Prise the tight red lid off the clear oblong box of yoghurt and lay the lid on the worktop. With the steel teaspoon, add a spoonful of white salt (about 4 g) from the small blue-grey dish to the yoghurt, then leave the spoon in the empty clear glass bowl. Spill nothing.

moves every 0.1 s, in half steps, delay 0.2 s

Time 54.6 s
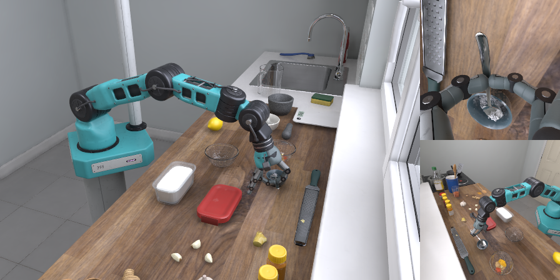C528 R549653475532594489406533504000t500491607i519583611m500504609r481581613

R490492492
R496498498
R500500500502500499500
hold
hold
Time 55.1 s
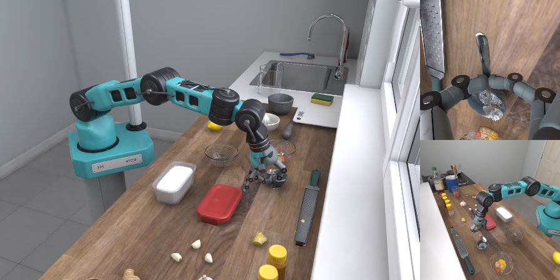C528 R546651473532595496406532507000t500491607i519583611m500504609r481581613

hold
hold
R492486506500498500500
R484470508
R481450501497492499500
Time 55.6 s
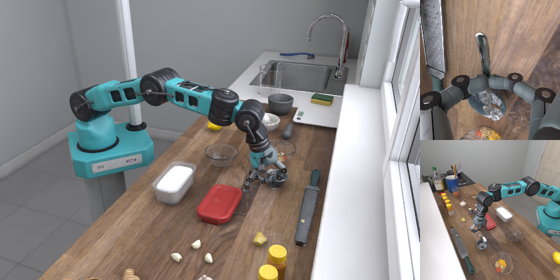C528 R546651473533594497406533508000t500491607i519583611m500504609r481581613

R476448490497488502500
R455464487501496502500
R434486492506508501500
R419500495507516500500
R418506498507518500500
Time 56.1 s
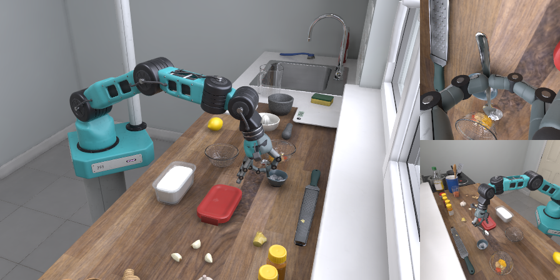C528 R540641472532595497405532502000t500491607i519583611m500504609r481581613

R417504496507516500500
R419504495507512500500
R419504495506508501500
R419502495504506502500
R422488495504506502500
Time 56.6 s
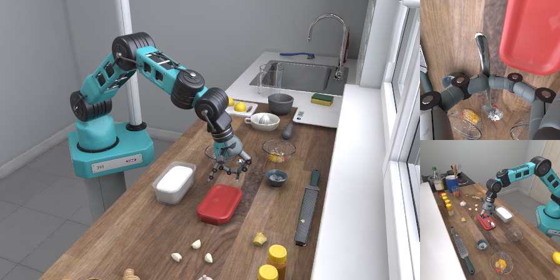C528 R518641471533595499407532517000t500491607i519583611m500504609r481581613

R423478494506506501500
R422480495506506501500
R419490495506506501500
R419496495504506502500
R419502495504506502500
